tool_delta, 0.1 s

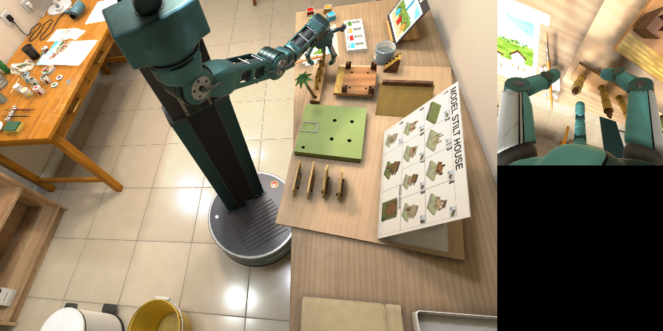R 144 900 1085, 3 99 10, -27 10 -96, 73, tips 0 -44 153, 39 23 153, -39 22 152. Base. Camera 975, -17 83 53, 98 20 0

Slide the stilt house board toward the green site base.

R500501516500500500501i500499500m501499500
